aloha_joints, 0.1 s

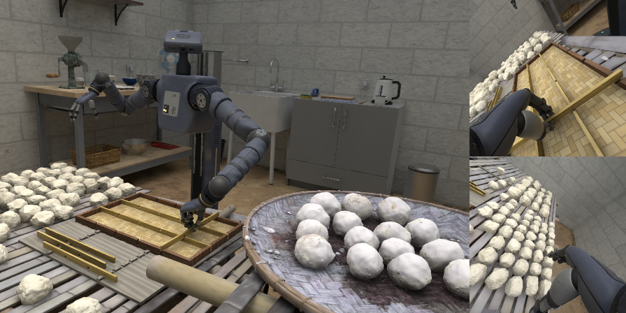R joints -8 65 33 139 68 -94 32, 382 -364 321, 0 0 -100, 100 0 0, 96, tips 15 -12 123, 21 106 124, 4 106 125, -13 107 122, -28 104 102. L joints -7 67 -7 74 113 -74 -102, 364 491 41, 1 -6 -100, -24 97 -6, 1, tips 15 -39 124, 24 -55 125, 7 -55 125, -10 -43 57, -21 -40 54. Torso joints 473. Base. Camera 1132 1427 623, -70 -67 -25, -71 71 6
[-0.129, 1.165, -0.122, 1.298, 1.973, -1.299, -1.773, 0.01, 0.015, -0.039, 0.124, 0.024, -0.055, 0.125, 0.007, -0.055, 0.125, -0.010, -0.043, 0.057, -0.021, -0.040, 0.054, -0.136, 1.132, 0.576, 2.427, 1.180, -1.641, 0.562, 1.00, 0.015, -0.012, 0.123, 0.021, 0.106, 0.124, 0.004, 0.106, 0.125, -0.013, 0.107, 0.122, -0.028, 0.104, 0.102, 0.473, 0.000, 0.000, 0.000]

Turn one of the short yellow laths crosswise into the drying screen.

[-0.117, 1.153, -0.131, 1.282, 1.965, -1.302, -1.783, 0.00, 0.016, -0.053, 0.119, 0.022, -0.048, 0.122, 0.006, -0.050, 0.122, -0.010, -0.043, 0.056, -0.020, -0.040, 0.054, -0.136, 1.132, 0.576, 2.427, 1.180, -1.640, 0.562, 1.00, 0.015, -0.012, 0.123, 0.021, 0.106, 0.124, 0.004, 0.106, 0.125, -0.013, 0.107, 0.122, -0.028, 0.104, 0.102, 0.473, 0.000, 0.000, 0.000]
